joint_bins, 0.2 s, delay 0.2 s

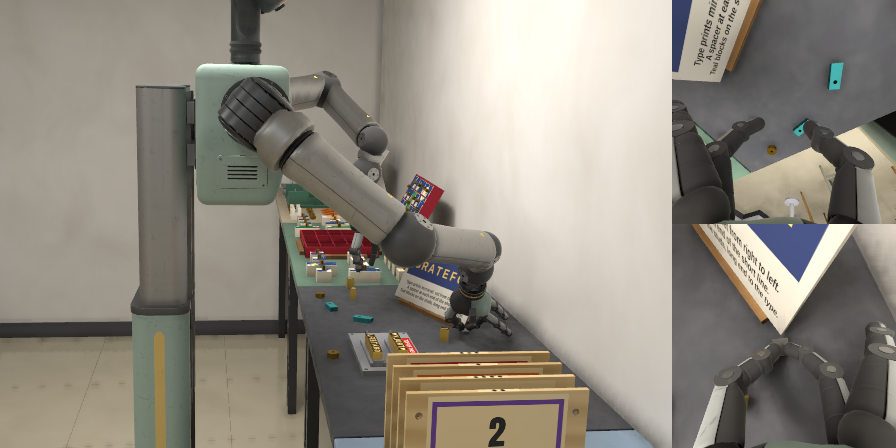R joints 50 16 -71 69 -47 -9 128, 575 93 23, 13 63 -76, 99 -16 4, 2, tips 0 -12 145, 23 92 137, 0 7 147, -23 96 135. L joints 105 60 -128 133 -68 -14 -150, 362 298 127, 3 4 -100, -62 -79 -5, 44, tips 0 32 145, 23 -103 129, 0 -30 147, -23 -102 129. Torso joints 811. Base. Camera 52 -1687 611, 11 98 -19, 99 -11 2

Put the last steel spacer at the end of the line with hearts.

129 135 132 141 122 126 134 0 128 127 128 128 127 129 128 130 129 128 127 129 128 128 128 128 128 128 128 91 128 128 128 128 128 128 128 128 128 128 128 128 128 128 128 128
